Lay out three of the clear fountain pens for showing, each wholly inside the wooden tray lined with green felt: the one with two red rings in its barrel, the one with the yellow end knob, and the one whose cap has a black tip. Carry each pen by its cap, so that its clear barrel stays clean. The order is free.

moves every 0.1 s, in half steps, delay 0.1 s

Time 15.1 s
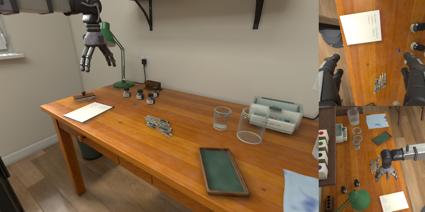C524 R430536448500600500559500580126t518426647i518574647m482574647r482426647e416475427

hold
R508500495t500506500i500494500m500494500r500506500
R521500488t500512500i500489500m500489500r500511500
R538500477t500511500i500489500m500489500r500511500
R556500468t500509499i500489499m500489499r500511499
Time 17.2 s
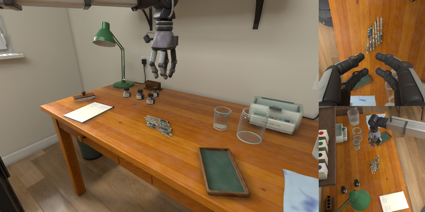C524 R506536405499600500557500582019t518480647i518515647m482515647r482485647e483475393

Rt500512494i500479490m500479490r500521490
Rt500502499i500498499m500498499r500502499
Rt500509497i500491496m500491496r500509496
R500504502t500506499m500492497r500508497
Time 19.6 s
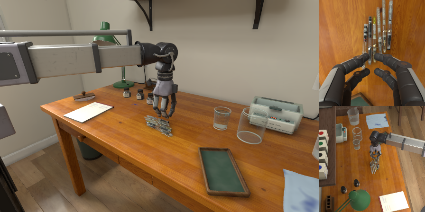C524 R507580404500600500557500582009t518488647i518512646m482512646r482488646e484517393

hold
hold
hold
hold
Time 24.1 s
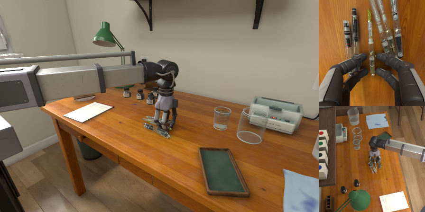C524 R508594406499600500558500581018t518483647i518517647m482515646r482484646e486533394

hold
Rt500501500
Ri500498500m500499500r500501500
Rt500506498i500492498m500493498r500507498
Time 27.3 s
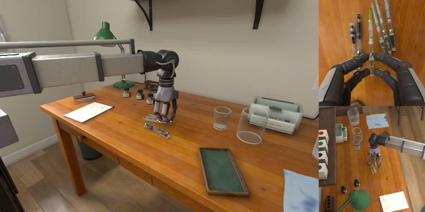C524 R508585406500600500558500581008t518487645i518512645m482511645r482488645e486524395

R521500452500520500500
R533500423500532500500
R545500402500542500500
R550500390500548500500
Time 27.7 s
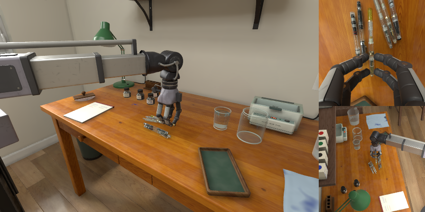C524 R512585397500600500568500573008t518487645i518512645m482511645r482488645e489524387

R550500388498548500500
R548500390498548498500
R548500390498548498500
R548500392500546500500
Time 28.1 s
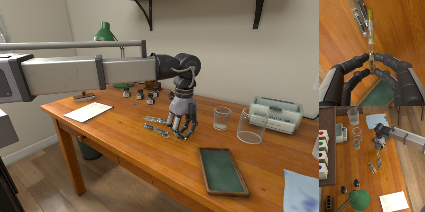C524 R522585374500600500589500545008t518487645i518512645m482511645r482488645e498524367

R548500392500546500500
R550500390500548500500
R548500392498546500500
R542500409498540500500
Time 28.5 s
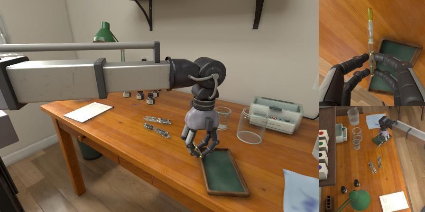C524 R533585351500600501599500512008t518487645i518512645m482511645r482488645e508524347

R531500432498530498500
R517500461500518498500
R505500486500506500500
hold
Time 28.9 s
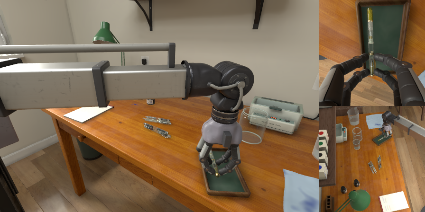C524 R539585336500600500599500490008t518487645i518512645m482511645r482488645e514524334

Rm500496498
hold
R500510500e500510500
R500524500e500524500
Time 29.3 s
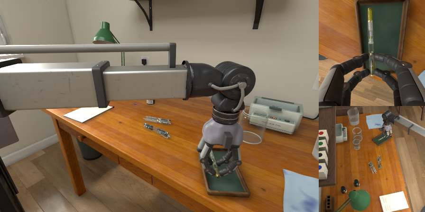C524 R539585336500600500599500489008t518487645i518512645m482511645r482488645e514524334

R500536500m500497499e500536500
R500536500e500536500
R500526500e500526500
hold
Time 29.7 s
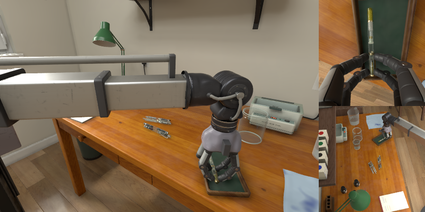C524 R539591336500600500599500490008t518487645i518512645m482511645r482488645e514530334

hold
Rr500502499
hold
hold
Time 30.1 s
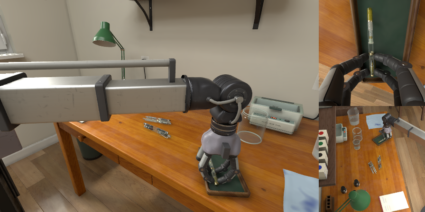C524 R539593336500600500599500490008t518487645i518512645m482511645r482488645e514531334

Rt500501499i500498499m500498499r500501499
Rt500499500i500499500m500500501r500501500
R502500500i500501500m500501500r500499500
Rt500499500i500502500m500502500r500498500
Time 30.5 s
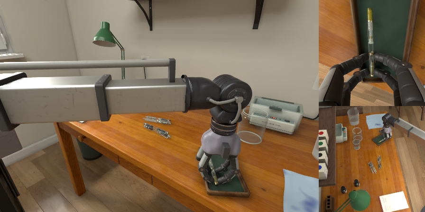C524 R539593336500600500599500490009t518487645i518512645m482512645r482488645e514531334

R502500500t500499500r500499500
hold
hold
Rt500499501i500502501m500502501r500498501
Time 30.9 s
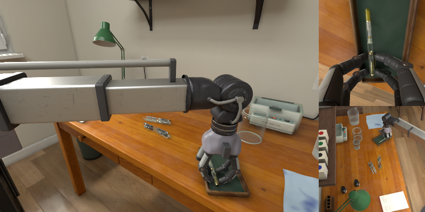C524 R540593336500600500599500490012t518486645i518513645m482513645r482487645e515531334

Rt500497501i500504501m500504501r500496501
Rt500497501i500504501m500504501r500495501
Rr500495501
hold
Rt500499500r500496501
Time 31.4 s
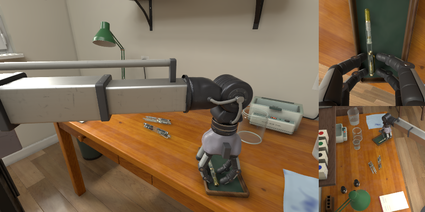C524 R540593336500600500599500490018t518483646i518517646m482517646r482484645e515531334

Ri500501500m500501500r500496502
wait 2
R500494500
R500482500r500496501e498482500
R500468500r500499500e498468500
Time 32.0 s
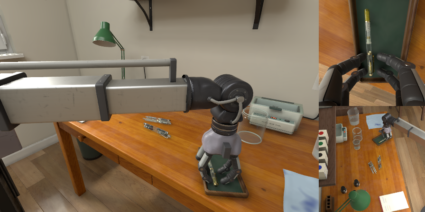C524 R540592336500600500599500490020t518482646i518518646m482518646r482481647e515531334

R500460500e498460500
R500464500r500502499e500464500
R500480500e500480500
Rm500501500r500501500
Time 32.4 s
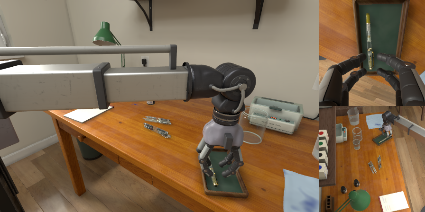C524 R540585336500600500599500490020t518482646i518518646m482518646r482480647e515524334

hold
R500500500
hold
R500500502t500501500i500499500m500499500r500502500
R497500512500494500500t500502500i500498500m500498500r500503499
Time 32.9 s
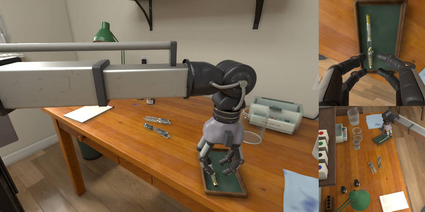C524 R540584336500600500599500490020t518482646i518518646m482519646r482481647e515523334

R490500527500488500500t500505498i500493498m500493498r500508497
R482500549500480500500t500501500i500499500m500498500r500501500
R475500572500472500500t500502499i500497499m500497499r500504499
R467500595500460500500t500498501i500502501m500502501r500497501
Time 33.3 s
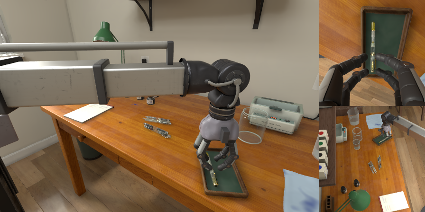C524 R538584342500600500600500498013t518485645i518514645m482515645r482486645e513523339

R460500613500452500500i500502501r500498501
R457500621500450500500
R455500626500448500500m500501501
R457500623502448500500
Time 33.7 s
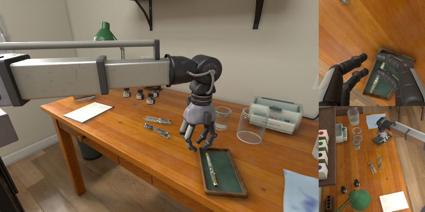C524 R530584364500600500596500529016t518484646i518516646m482516646r482484646e505523358

R455500626502448500500
R457500625500448502500
R457500623500448502500
R459500621502448500500
